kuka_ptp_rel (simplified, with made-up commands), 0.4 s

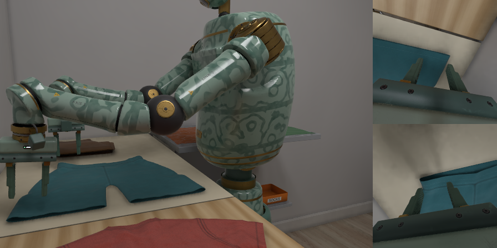R joints 57 -23 10 54 110 129 42, 588 -81 864, 0 0 -100, -99 -14 0, 53. L joints 59 13 -22 56 66 -121 -28, 627 260 864, 9 1 -100, 98 17 9, 53. Torso joints 324. Base. Camera 434 949 1125, -24 -96 -17, -97 24 0

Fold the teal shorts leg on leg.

R: PTP_REL {A1 2.97, A2 2.18, A3 -1.80, A4 -7.77, A5 7.55, A6 -6.45, A7 6.71}
R: GRIP(49.9)
L: PTP_REL {A1 2.01, A2 -0.63, A3 1.94, A4 -7.26, A5 -2.08, A6 7.75, A7 3.96}
L: GRIP(50.0)
